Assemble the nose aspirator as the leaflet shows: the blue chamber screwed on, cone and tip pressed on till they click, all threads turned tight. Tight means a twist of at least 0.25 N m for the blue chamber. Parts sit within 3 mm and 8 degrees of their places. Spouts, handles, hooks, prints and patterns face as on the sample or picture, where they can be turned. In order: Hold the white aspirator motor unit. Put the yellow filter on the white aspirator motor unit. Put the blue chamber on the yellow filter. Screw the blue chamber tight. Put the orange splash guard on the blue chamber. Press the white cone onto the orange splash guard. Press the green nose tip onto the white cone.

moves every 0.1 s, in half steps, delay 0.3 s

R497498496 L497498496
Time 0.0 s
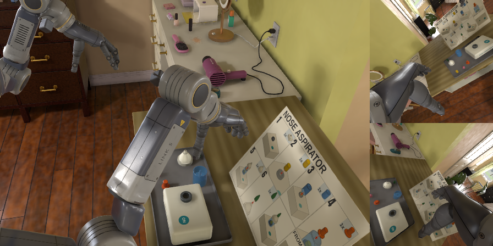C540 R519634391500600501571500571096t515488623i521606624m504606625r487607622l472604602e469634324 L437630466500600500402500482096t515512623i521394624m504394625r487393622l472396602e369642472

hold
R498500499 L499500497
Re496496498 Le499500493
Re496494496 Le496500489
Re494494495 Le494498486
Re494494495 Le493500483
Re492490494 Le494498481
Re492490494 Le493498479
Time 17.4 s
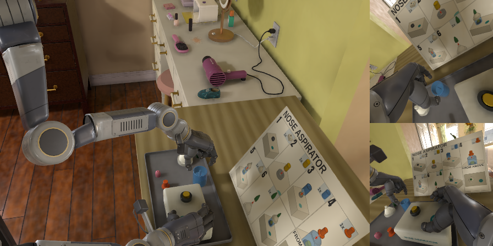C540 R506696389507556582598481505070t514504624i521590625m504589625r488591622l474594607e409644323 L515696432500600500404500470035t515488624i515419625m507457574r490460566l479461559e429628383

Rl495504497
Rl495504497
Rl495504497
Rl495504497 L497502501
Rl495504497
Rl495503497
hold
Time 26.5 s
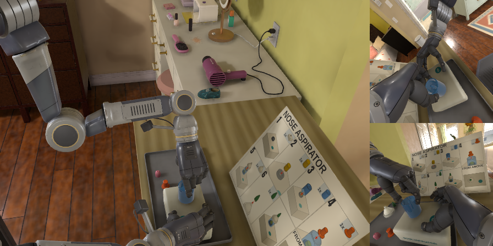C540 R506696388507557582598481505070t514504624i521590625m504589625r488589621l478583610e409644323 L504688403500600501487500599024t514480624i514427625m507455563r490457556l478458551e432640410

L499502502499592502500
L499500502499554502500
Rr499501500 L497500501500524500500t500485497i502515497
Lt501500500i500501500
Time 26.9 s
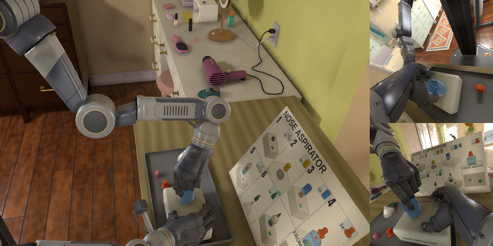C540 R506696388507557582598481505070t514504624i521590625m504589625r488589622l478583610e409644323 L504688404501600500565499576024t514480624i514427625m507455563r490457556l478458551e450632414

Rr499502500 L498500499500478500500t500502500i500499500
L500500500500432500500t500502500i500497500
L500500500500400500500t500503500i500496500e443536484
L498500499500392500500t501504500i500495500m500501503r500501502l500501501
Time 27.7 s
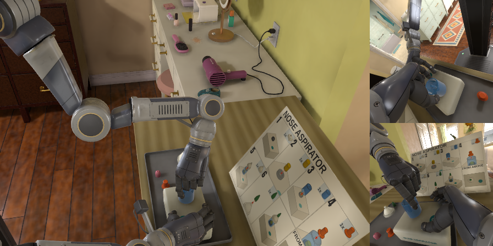C540 R506696388507557582598481505070t514504624i521590625m504589625r488589622l478584610e409644323 L504688403500600500530500595031t514485624i514422625m507455563r490457556l478458551e442636412

Rr499503500 L500500500500398500500r500500503l500500503
L500498500499412497500r500499504
L500500500499420497500r500500502l500500503
Rl495495501 L500500500498422499500r500500502
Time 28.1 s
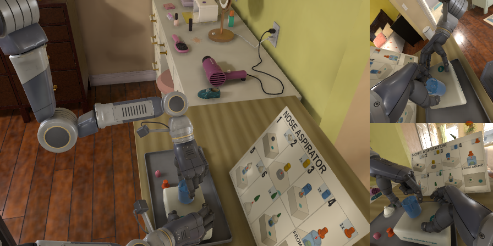C540 R506696388507557582598481505070t514504624i521590625m504589625r488590622l478584610e409644323 L504689403499600501449499586032t515486624i515421625m507457572r490460562l479461556e420644412

Rr499501500 L500500500498424499500r500501501
Rr499500500 L501500498500424500500
L499498497500420500500l501500501
L498498499498414499500
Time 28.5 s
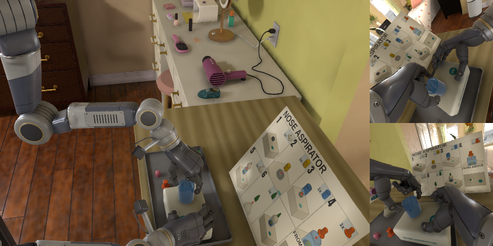C540 R506696388507557582598481505070t514504624i521590625m504589625r487591622l478584610e409644323 L504688404500600501408500539033t515486624i515421625m507456574r490459565l478461559e405646423

Rl495495501 L500500500498408499500e520498447
Rl495494502 L500500500500400500500
Rr499500500 L498502499500392500500
Rr499499500 L499500502500388500500
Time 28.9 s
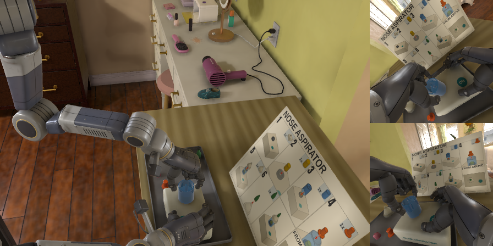C540 R506696388507557582598481505070t514504624i521590625m504589625r487591622l478584609e409644323 L504688404500600500402500480033t515486624i515421625m507456574r490460566l479461560e404646425

Rl495494501 L499498502502404501500
Rl495495501 L497498501501440503500
L497500501499472502500t500495500i500505500
Rl495496501 L496502503500490500500
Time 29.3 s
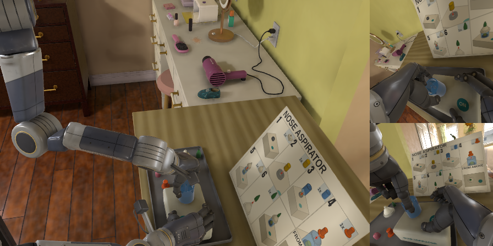C540 R506696388507557582598481505070t514504624i521590625m504589625r487591622l478583610e409644323 L504688404501600500445500416033t515486624i515421625m507456574r490460566l479461560e413643404

L496502503500500500500t500495500i500505500
Rl495497501 L499502502500508500500t500501500i500505500e494500499
Rr500499500 L500502500500526500500t500497500i500503500
L497502501500564500500t501485498i502513498m500500498r500499498l500500498
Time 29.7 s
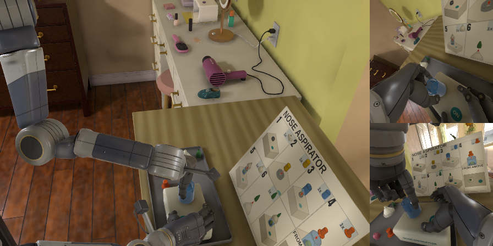C540 R506696388507557582598481505070t514504624i521590625m504589625r487591622l479583610e409644323 L504688404501600500472501404028t515483624i515424625m507456574r490460566l479461560e419639396

L497500501500596500500t501474494i503523494m500500497r500500497
Rr499498500 L499498502500606500500t501472492i504527492m500500497l501500497
L499498502500606500500t501471492i504529491m500500497r500500497
Rl495497501 L500498500500600500500m500500497r500500497l501500497
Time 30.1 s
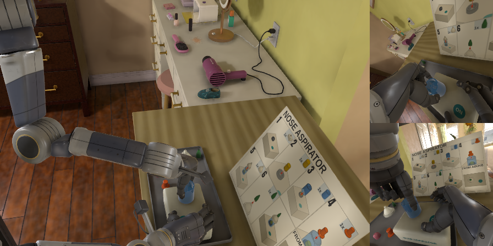C540 R506696388507557582598481505070t514504624i521590625m504589625r488591621l479583610e410644323 L504689404500600500449501414026t516482624i515426625m507456573r490460565l479461559e414642402

L500498500498592499500m500500497
Rl494497501 L498498499497584501500m500500497r500500497l500500498
Rr500497500l494498501 L498498499500578500500m500500497l500500498
L498500499500576500500
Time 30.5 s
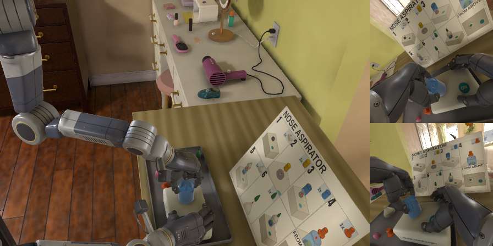C540 R506696388507557582598481505070t514504624i521590625m504589625r487591621l479583610e410644323 L504689404500600501403500475024t516480624i515427625m507456569r490460562l479461556e405646423

L497500501497576501500m500500497r500499498l500499498
L497500501500578500500
L498500499500584500500e567494453
Rl494498500 L498498499500594500500t500472492m500499499r499499499l500499499
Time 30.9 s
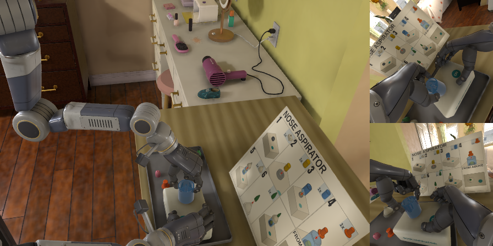C540 R506696388507557582598481505070t514504624i521590625m504589625r488590621l479583610e409644323 L504689404500600501409499542023t516480624i515427625m507456566r491460559l479461553e406646421

Rl494499500 L497498501500602500500
L498498499500608500500
Rr499498501 L498498499500610500500r500499499l500499499
Rl494498501 L498498499501608498500
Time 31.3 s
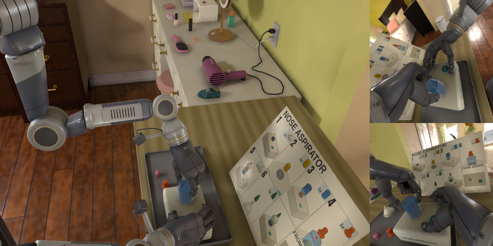C540 R506696388507557582598481505070t514504624i521590625m504589625r488590621l478584609e409644323 L504689403500600500454500589024t515480624i515427625m507456563r490459557l479459552e424643412

Rl494497502 L498498499501608498500
Rl494496502 L498498499502608501500e579454509
L497498501502598501500
Rl494496501 L497498501500564500500
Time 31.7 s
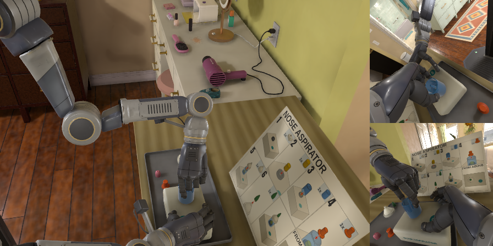C540 R506696388507557582598481505070t514504624i521590625m504589625r488590622l478584609e409644323 L504689403501600500524500597024t515481624i516427625m507455563r490458556l478458551e440638413

Rr499499500 L498498499500530500500t501481496i502519496r500499500
L498496499t500495499i500505499r500499500
Lt500501500i500499500r500501500
Rr499500500 L498496499t500502500i500498500r500501500
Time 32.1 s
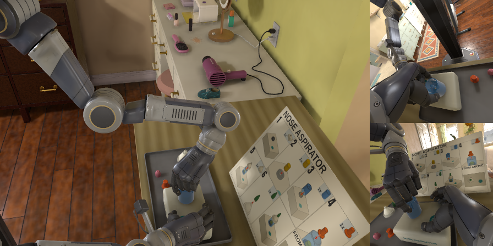C540 R506696388507557582598481505070t514504624i521590625m504589625r488589622l478583610e409644323 L504689404500600500579500561024t515480624i516427625m507455563r490458556l478458551e453630415

Lt500503500i501497500
Lt500505500i500495500m500500501r500500501l500500501
Lm500501505r500500503l500502504
Rr499500499 Lt500502500i500498500m500502507r500501504l500501503
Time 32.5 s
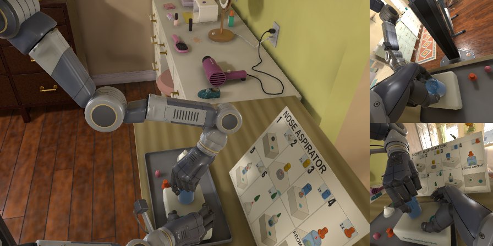C540 R506696388507557582598481505070t514504624i521590625m504589625r488590622l478583610e409644323 L504689404500600500582500557028t515483625i515425626m507455563r490458556l478458551e454629415

Rl495495501 L499500502500472500500m500501507r500501507l501502505
L498500499500428500500t500499500m500500506l500500503
L498500499501398498500r500500504l500500503
L497500501500390500500m499500503r500500502l500500502e424542481
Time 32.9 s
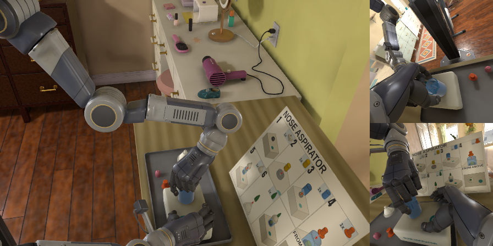C540 R506696388507557582598481505070t514504624i521590625m504589625r487590622l478583610e409644323 L504689404500600500582500557033t515487625i515420626m507456567r490459559l478459554e454629415

L497500501498392499500r500500502
Rr499501501l495495502 L499500502500392500500
Rl495494502 L499500502500390500500l501500501
L499500502500390500500
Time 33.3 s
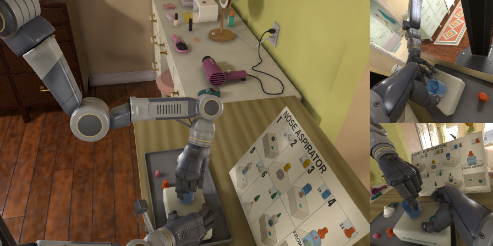C540 R506696388507557582598481505070t514504624i521590625m504589625r487590621l478583609e409644323 L504689403500600500528500596032t515486625i516421626m507457573r490459565l478460557e441637413

L499500502500398500500l500501501
Rr500501500 L500498500500410500500l500501501
Rl495495501 L500498500498418499500
Rl495496501 L501500498499422497500
